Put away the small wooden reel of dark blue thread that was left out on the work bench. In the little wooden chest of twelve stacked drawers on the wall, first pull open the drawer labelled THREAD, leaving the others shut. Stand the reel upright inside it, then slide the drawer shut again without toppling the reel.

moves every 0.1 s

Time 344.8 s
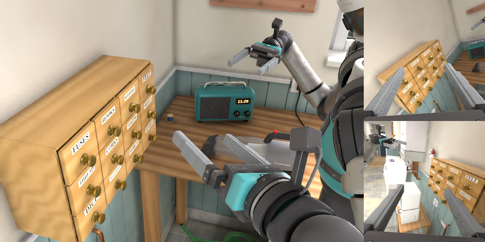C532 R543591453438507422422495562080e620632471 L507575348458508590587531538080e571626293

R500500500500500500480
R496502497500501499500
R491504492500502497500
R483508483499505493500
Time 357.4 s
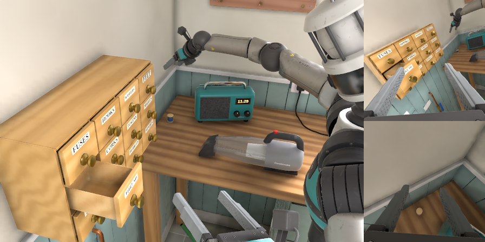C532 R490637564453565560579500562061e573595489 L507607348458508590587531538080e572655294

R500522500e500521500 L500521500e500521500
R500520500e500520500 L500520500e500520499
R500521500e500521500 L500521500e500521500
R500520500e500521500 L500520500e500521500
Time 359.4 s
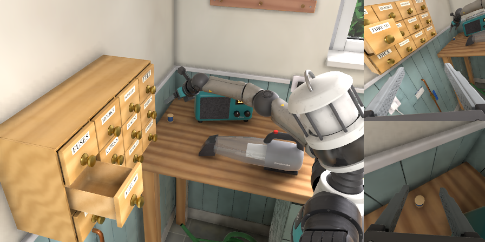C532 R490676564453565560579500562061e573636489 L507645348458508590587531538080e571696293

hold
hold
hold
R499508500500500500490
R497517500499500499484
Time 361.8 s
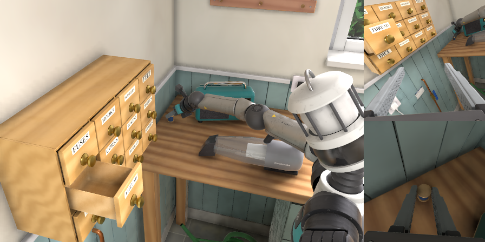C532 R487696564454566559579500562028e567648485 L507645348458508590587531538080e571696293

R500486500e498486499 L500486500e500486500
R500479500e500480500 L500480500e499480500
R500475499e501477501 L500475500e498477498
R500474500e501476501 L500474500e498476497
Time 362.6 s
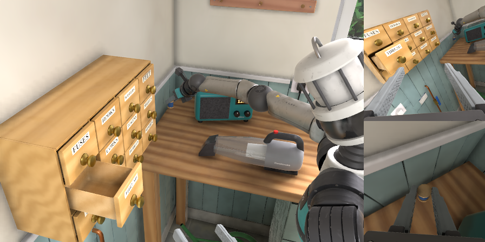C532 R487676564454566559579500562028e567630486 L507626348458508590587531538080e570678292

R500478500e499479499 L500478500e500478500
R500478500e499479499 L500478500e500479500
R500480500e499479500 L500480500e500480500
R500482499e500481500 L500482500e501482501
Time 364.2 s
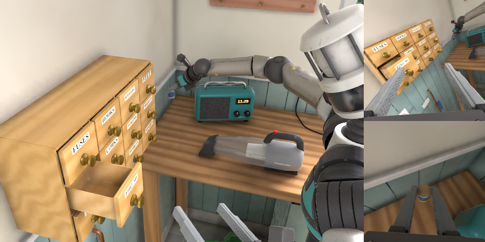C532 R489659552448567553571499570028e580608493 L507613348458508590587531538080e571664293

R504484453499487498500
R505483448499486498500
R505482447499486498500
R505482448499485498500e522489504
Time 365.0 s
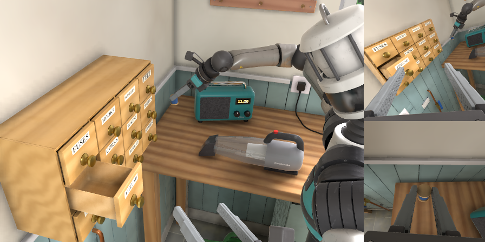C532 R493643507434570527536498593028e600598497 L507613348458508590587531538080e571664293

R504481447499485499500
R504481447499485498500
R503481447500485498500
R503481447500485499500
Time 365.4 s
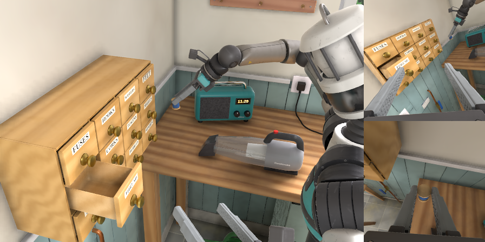C532 R495634485431571512515497599028e602595497 L507613348458508590587531538080e571664293

R503481447500485499500e496487496
R503481447500485499500e493485495
R502481447500485499500e490486494
R501481447499485499500e487487493
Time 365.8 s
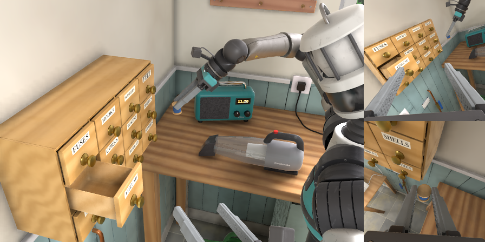C532 R496626462431572497492497600028e599589495 L507613348458508590587531538080e571664293

R499481447499484500500e485487492
R498481447500484500500
R497481447500484500500
R494481447500483500500
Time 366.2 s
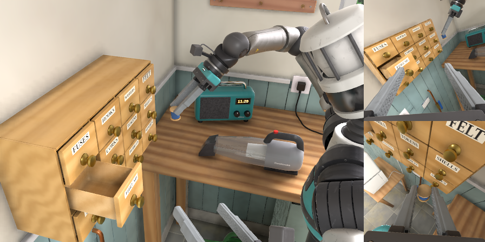C532 R495618439434573481469497595028e591583491 L507613348458508590587531538080e571664293

R492481448500483500500
R491481448500483500500e472488481
R490481449499483500500e471489479
R487481449499483501500
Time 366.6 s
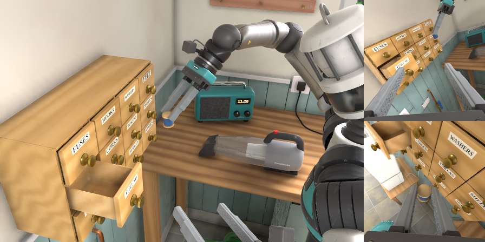C532 R491610416442573464446498584028e579578483 L507613348458508590587531538080e571664293

R485482450499483501500
R483483452500483501500
R482483452500482501500
R481484452500483500500
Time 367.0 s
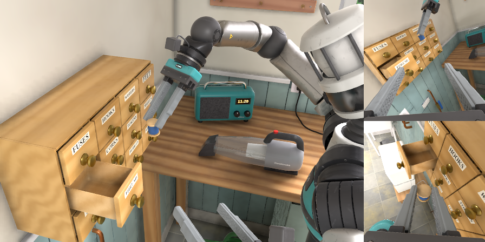C532 R483603395453573450425498566028e563578470 L507613348458508590587531538080e571664293

R478486453499485501500
R475490457499488501500
R473494461500491501500
R476498470500494501500
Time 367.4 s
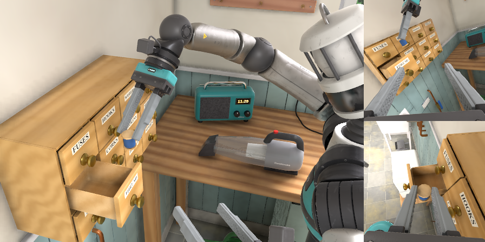C532 R472599377463573442415498552028e549579450 L507613348458508590587531538080e571664293

R481501481
R488501492
R495500498
R499500500
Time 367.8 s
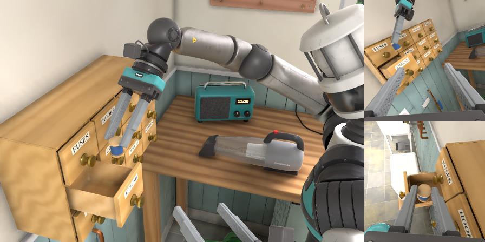C532 R468600373463572441414498552028e545581440 L507613348458508590587531538080e571664293

hold
hold
hold
R499505499
R498510497
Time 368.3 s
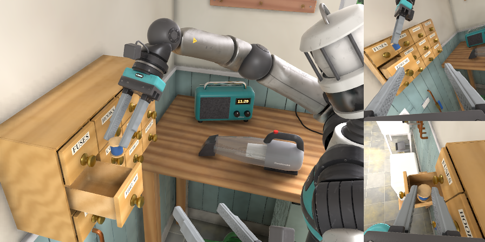C532 R468600373463572441414498552028e545581441 L507613348458508590587531538080e571664293

R497518494
R496524492
R495523491
R494519492501500500500
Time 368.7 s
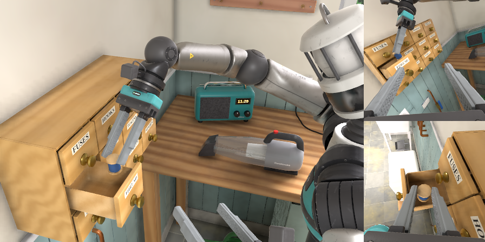C532 R467609370463572441414498552028e543585441 L507613348458508590587531538080e571664293

R493516493
R493514493
R493512493
R493512493
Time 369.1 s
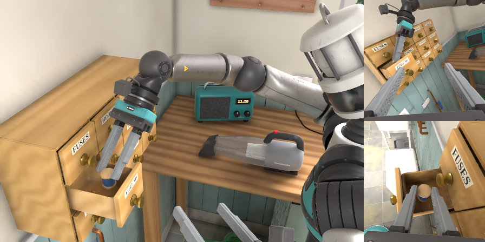C532 R464615367463572442414497552028e541588437 L507613348458508590587531538080e571664293

R492511493
R492511493
R493511494
R495509495
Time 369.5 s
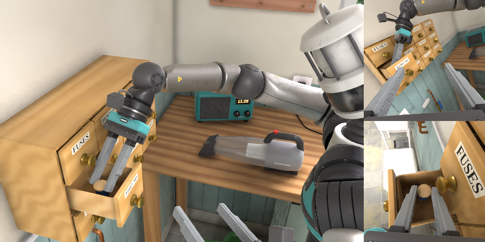C532 R460620364463572442414498551028e540592432 L507613348458508590587531538080e571664293

R497504498
hold
hold
R500501500
R500502500
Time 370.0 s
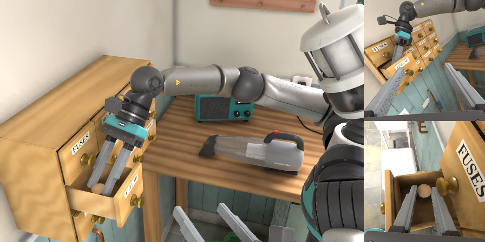C532 R460621363463572442414497552028e539592431 L507613348458508590587531538080e571664293

R500503500
R500504501
R500504500
R500504500
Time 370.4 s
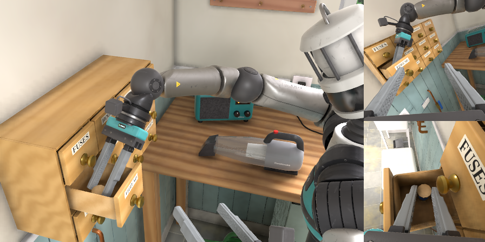C532 R460622363463572442414497552028e539593432 L507613348458508590587531538080e571664293

R500500500
hold
hold
hold
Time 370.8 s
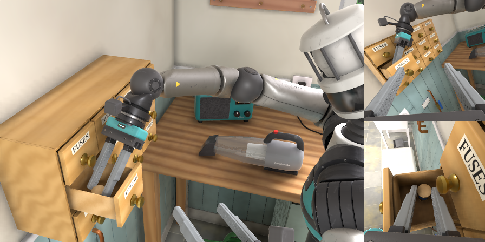C532 R460622363463572442414497552028e539593432 L507613348458508590587531538080e571664293

hold
hold
R500500500500500500510
R500500500500500500507
hold
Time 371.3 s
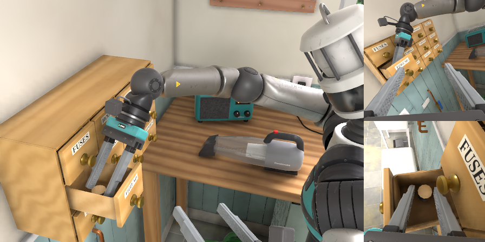C532 R460622363463572442414497552036e539593432 L507613348458508590587531538080e571664293

hold
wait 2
R501497502
R504491506
R507484510
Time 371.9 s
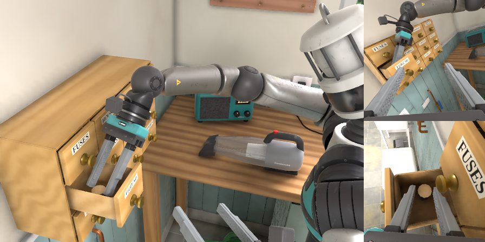C532 R460621364463572442414497552035e540592433 L507613347458508590587531538080e571664293

R510478513
R513474514
R517472514
R518474511
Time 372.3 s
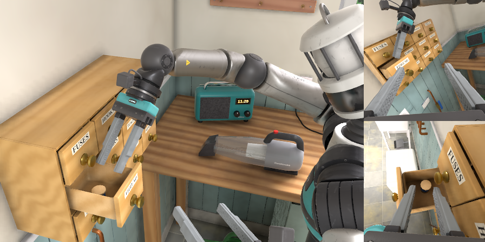C532 R466610370463572442414497552035e543586441 L507613348458508590587531538080e571664293

R515480508
R509488504
hold
hold
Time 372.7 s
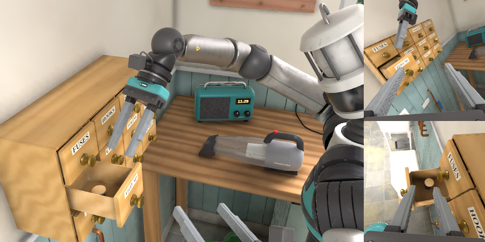C532 R470604372463573442415497552035e545582444 L507613348458508590587531538080e571664293

hold
R500500500
R501500500
R503500498499502500500
R506500496499504500500
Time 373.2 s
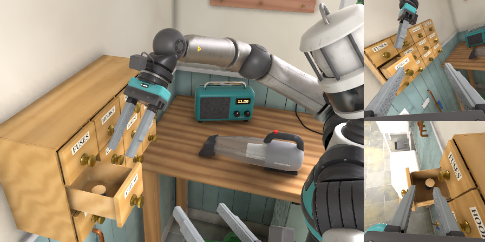C532 R471605372462572442416498553035e546582445 L507613348458508590587531538080e571664293

R512500493499507500500
R517500489499511500500
R522501486499514500500
R526501484499516500500
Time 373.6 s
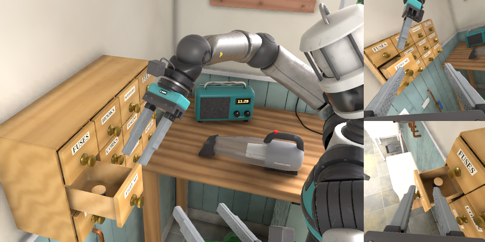C532 R479605367452571449426498567035e550576448 L507613348458508590587531538080e571664293

R527504484498518500500
R524509485497518500500
R516520490498517500500
R508529495498515500500
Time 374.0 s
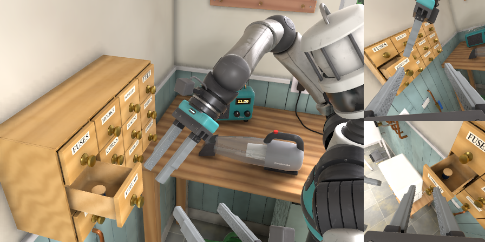C532 R487610362441570460443499582035e558564444 L507613348458508590587531538080e571664293

R499528499498511500500
R491522502499508500500
R485514505
R482506506500502499500e494506497
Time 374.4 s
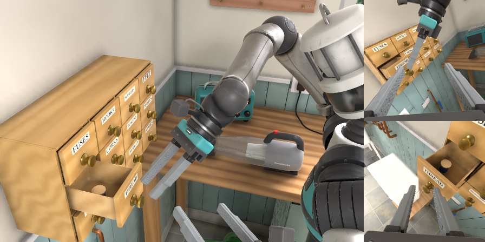C532 R484620363436569467454500589035e557563440 L507613347458508590587531538080e571664293

R480502507
R479501507500500500500
R477501508
R475500508
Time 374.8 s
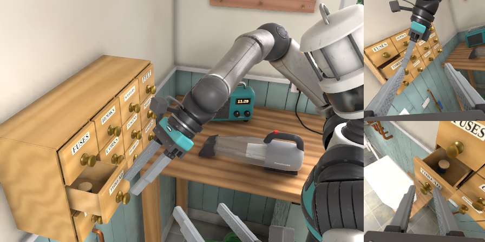C532 R474620366436570467454500589035e554568440 L507613348458508590587531538080e571664293

R475500508
R476500508
R479500507
R482500506
